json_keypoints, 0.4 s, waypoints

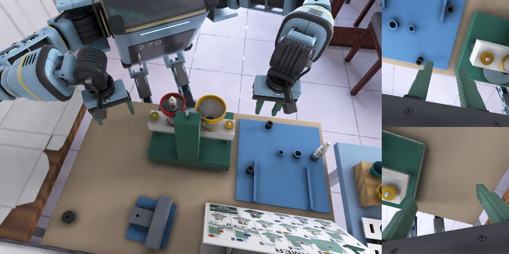R 387 -243 241, 0 1 -100, 0 -100 -1, 88. L 564 171 276, 0 0 -100, -50 -86 0, 37. Base. Camera 859 -180 871, -47 18 -86, 38 93 -1
{"right": {"points": [387.3, -244.4, 360.6, 387.3, -189.0, 241.2, 387.4, -297.5, 240.1]}, "left": {"points": [564.6, 171.0, 395.8, 550.2, 146.4, 275.9, 578.7, 195.3, 275.8]}, "base": [0.0, 0.0, 0.000]}

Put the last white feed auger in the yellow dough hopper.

{"right": {"points": [387.3, -244.4, 360.7, 387.2, -189.0, 241.2, 387.3, -297.5, 240.2]}, "left": {"points": [633.0, 286.4, 344.9, 618.8, 262.2, 224.9, 647.3, 311.0, 225.0]}, "base": [0.0, 0.1, 0.000]}
